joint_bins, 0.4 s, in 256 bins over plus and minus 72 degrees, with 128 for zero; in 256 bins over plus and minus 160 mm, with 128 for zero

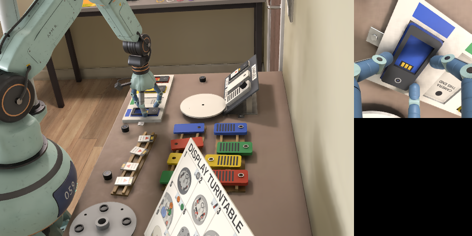R joints -63 49 98 -9 30 -19, 218 472 28, 0 0 -100, 0 100 0, 57, tips 0 -41 147, 28 19 146, -28 19 146. Torso joints 309. Base. Camera 563 -831 803, -15 84 -53, 99 12 -10

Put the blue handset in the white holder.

128 128 128 128 128 128 143 128 116 128 138 134 129 117 135 129 128 128 128 128
